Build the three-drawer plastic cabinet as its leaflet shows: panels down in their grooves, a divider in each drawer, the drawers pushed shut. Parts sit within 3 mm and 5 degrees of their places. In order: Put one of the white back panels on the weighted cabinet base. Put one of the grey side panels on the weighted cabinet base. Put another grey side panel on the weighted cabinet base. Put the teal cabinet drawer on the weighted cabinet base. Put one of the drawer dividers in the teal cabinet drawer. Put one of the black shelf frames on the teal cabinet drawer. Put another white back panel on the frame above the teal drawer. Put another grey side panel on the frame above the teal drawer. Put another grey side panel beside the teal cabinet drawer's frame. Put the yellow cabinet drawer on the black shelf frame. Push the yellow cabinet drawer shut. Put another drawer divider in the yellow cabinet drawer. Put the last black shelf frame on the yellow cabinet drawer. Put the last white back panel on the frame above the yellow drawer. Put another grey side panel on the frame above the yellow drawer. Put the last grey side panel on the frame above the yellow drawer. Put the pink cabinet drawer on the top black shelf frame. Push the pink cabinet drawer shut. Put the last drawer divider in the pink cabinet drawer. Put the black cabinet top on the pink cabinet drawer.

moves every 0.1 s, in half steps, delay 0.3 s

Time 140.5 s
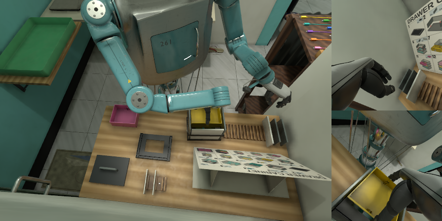C561 R537686348499597476503524597096t515479618i521614620m504615620e471628332 L608667346524597492416525548016t515469624i521438625m504438625e579655429

R499500480
R499500485
hold
Ri501504496
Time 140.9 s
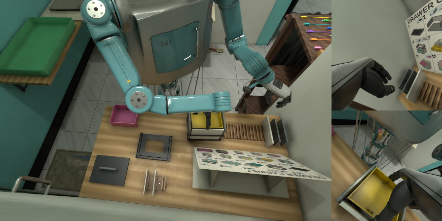C561 R537686342499597476503524597096t515479618i521614620m504615620e471627331 L608667346524597492416525548016t515469624i521438625m504438625e579655429

hold
Ri501501497
Ri500498500
hold
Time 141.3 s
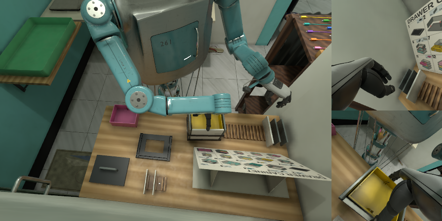C561 R537686340499597476503524597096t515479618i521616619m504615620e471626331 L608667346524597492416525548016t515469624i521438625m504438625e579655429

hold
R501490506i500499501
R500480513500502500500t500502502m500498502
R495468513500508500500t500507505i500494504m500492505
